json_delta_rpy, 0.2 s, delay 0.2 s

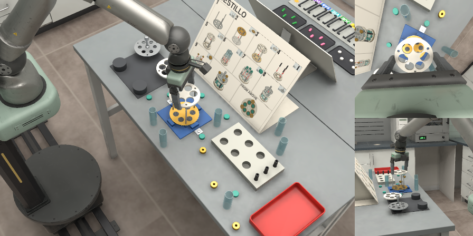R 447 -407 979, 6 -10 -99, -87 -50 0, 101. Base. Camera -68 -1073 2004, 35 47 -81, 81 -59 0

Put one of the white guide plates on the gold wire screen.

{"arm": {"position": {"x": 0.1, "y": 0.0, "z": -4.0}, "rotation": {"roll": 0.0, "pitch": 0.0, "yaw": 0.3}, "grip": 0.87}}
